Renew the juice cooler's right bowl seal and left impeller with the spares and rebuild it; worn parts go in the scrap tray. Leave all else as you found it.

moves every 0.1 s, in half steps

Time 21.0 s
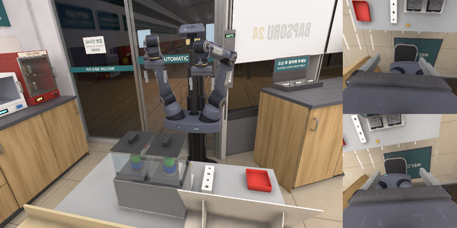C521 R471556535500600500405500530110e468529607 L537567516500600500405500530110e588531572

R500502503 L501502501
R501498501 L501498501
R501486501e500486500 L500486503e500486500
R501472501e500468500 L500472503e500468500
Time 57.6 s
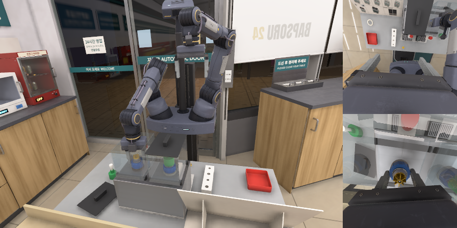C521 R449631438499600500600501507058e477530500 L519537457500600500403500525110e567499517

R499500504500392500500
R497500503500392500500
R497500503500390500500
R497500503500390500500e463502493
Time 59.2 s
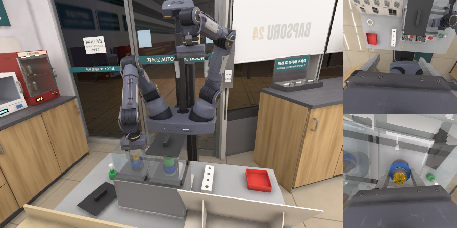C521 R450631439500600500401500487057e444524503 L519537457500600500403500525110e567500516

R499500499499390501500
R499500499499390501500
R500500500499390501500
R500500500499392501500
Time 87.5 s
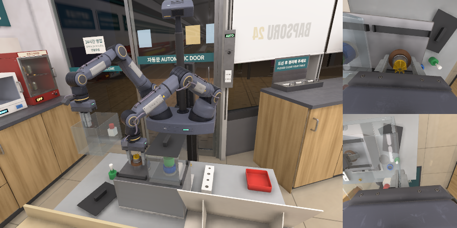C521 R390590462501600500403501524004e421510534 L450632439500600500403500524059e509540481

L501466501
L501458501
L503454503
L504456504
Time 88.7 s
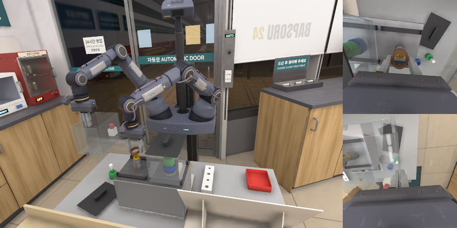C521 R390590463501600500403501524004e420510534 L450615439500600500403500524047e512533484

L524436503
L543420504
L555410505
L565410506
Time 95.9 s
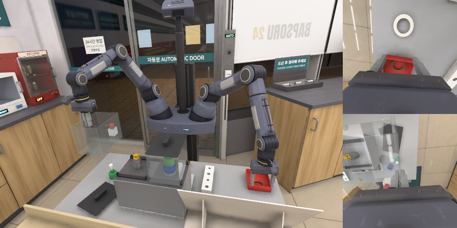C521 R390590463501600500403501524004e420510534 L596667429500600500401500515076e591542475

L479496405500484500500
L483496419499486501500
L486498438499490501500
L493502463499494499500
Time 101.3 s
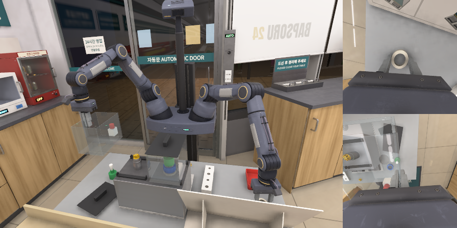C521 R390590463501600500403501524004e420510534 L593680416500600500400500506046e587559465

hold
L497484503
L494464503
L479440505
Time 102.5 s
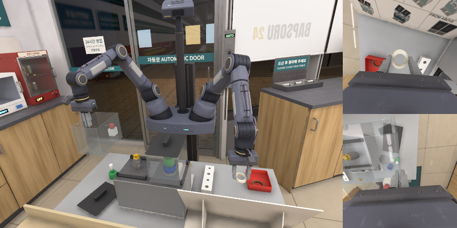C521 R390590463501600500403501524004e421510534 L565643420500600499400500509047e572527477

L427418514
L427418514
L428420516501502501500
L427418517501504501500
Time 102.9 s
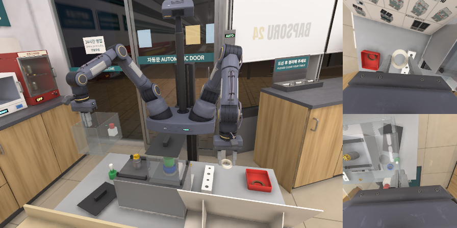C521 R390590463501600500403501524004e421510534 L549625423500600499401500511047e566517485

L426416516500504500500
L427418514500504500500
L427418514
L426416516500502500500
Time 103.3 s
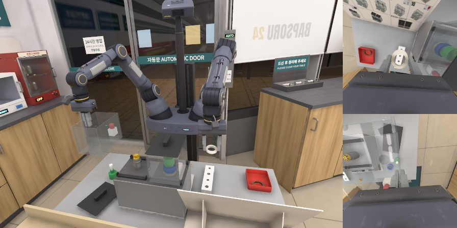C521 R390590463501600500403501524004e421510534 L533607426500600500401500513047e561511491

L426420516500502500500
L423424516500504500500
L419432517
L406442519501504501500
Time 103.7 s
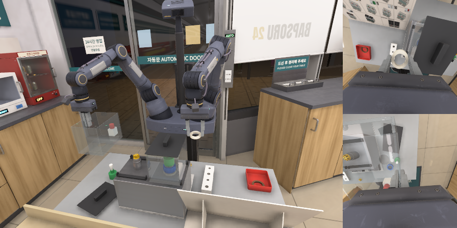C521 R390590463501600500403501524004e421510534 L516591428500600499401500515047e555508495

L400456520501504501500
L397476520500504500500
L393486521500504500500
L395496523500504500500
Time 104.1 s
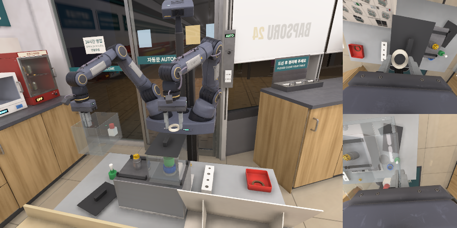C521 R390590463501600500403501524004e421510534 L494584432500600500402500518047e544510493

L393502521500504500500
L396514521499504501500
L400526520499504501500
L406544519499504501500
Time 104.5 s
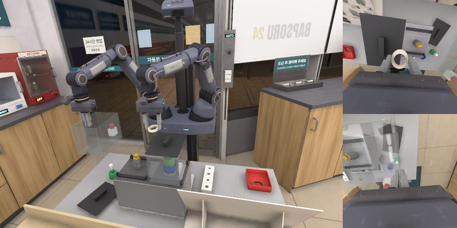C521 R390590463501600500403501524004e421510534 L471587436500600500402500521047e529516491

L416558518500504500500
L430578514
L445592512499502501500
L458588510499502501500
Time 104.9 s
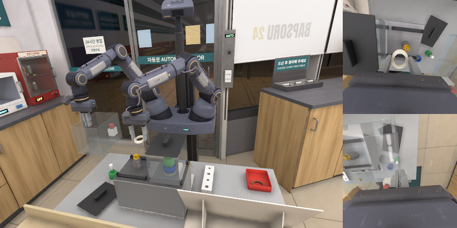C521 R390590463501600500403501524004e421510534 L455602438500600500403500523047e516526488

L468576508
L480554506
L493534505
L500514503
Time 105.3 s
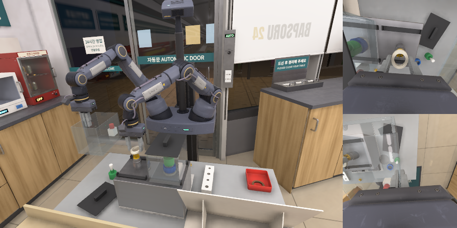C521 R390590463501600500403501524004e421510534 L450615439500600500403500524047e510532486

hold
L503500503
L503500503
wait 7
L506498503
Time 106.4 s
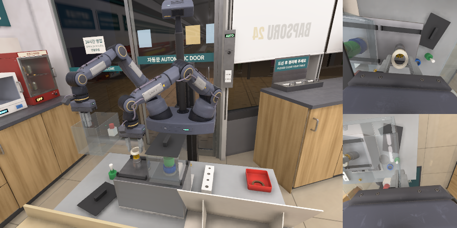C521 R390590463501600500403501524004e420510534 L450616439500600500403500524047e510533486

hold
L506500503
hold
hold
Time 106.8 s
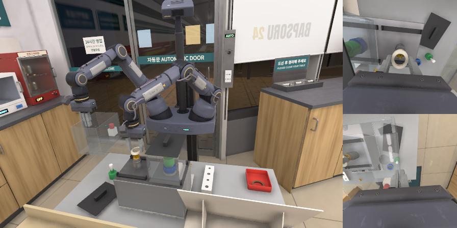C521 R390590463501600500403501524004e420510534 L450616439500600500403500524047e511532486

L501508499
L500518494
L500534494
L500544500
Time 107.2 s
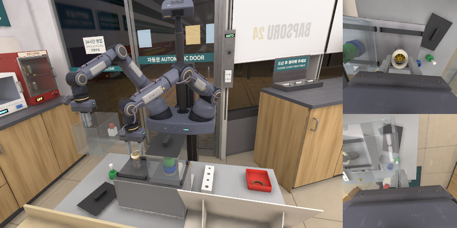C521 R390590463501600500403501524004e420510534 L449621438500600500403500524047e509535485

L503542503
L504532504
L503524503
L503520503
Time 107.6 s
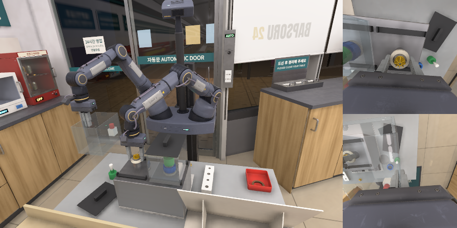C521 R390590463501600500403501524004e420510534 L449626438500600500403500524053e508537483

hold
L503514503500502500500
hold
hold
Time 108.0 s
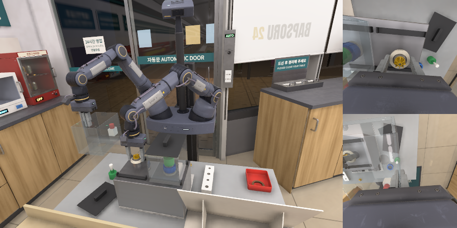C521 R390590463501600500403501524004e420510534 L449627438500600499403500524056e508537483

L503508503
L503500503
L504492504
L504488504
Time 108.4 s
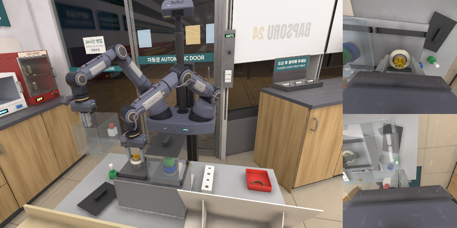C521 R390590462501600500403501524004e420510534 L449627438500600500403500525057e508538483

L503486503
hold
hold
hold
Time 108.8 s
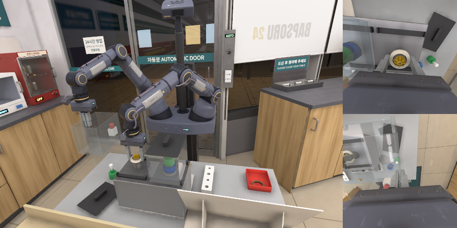C521 R390590463501600500403501524004e421510534 L449625438500600500403500525057e508537484

L503508503
L503512503
L503514503
L503512503
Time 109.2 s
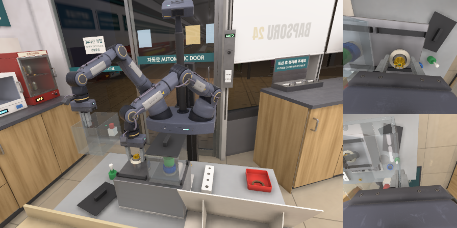C521 R390590463501600500403501524004e420510534 L449627438500600499403500525057e508538483

L503512503
hold
hold
hold
L503518503
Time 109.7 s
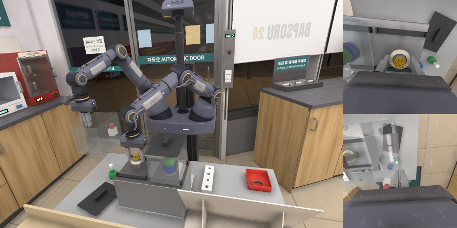C521 R390590463501600500403501524004e420510534 L449628438500600500403500525057e508538483

L503532503
L503544503
L503550503
L503544503
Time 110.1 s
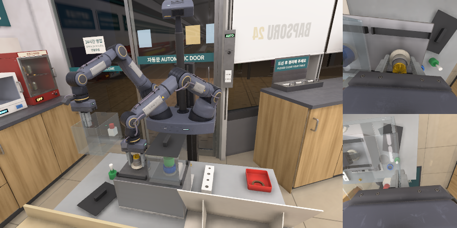C521 R390590463501600500403501524004e420510534 L449635438500600500403500525057e507541482

L503538503
L503530503
L503526503
L503520503
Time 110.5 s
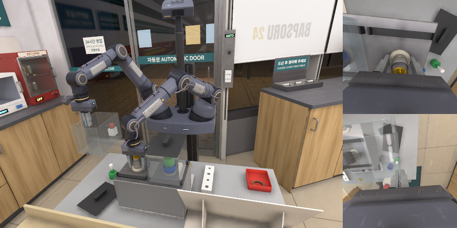C521 R390590463501600500403501524004e420510534 L449638438500600500403500525057e506543481

hold
hold
L503514503
L503508503
L503502503
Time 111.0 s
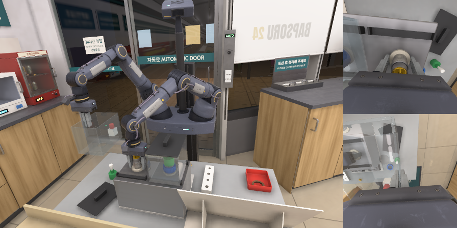C521 R390590463501600500403501524004e420510533 L449638438500600500403500525057e506543482

R503496503 L503498503501500501515
hold
hold
hold
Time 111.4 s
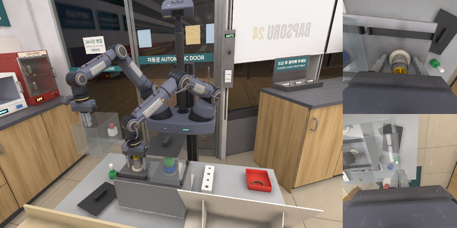C521 R390590463501600500403501524004e420510534 L449638438500600500403500525072e506543481

hold
hold
L503496503
L503484503
L503466503
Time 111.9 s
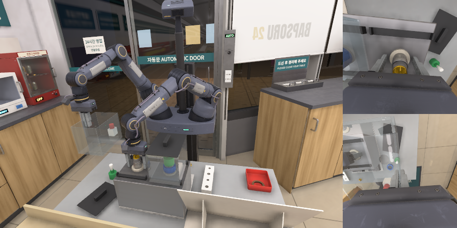C521 R390590463501600500403501524004e420510534 L449635438500600500403500525072e507542482

L503438503
L504412504
L506396503
L510396504
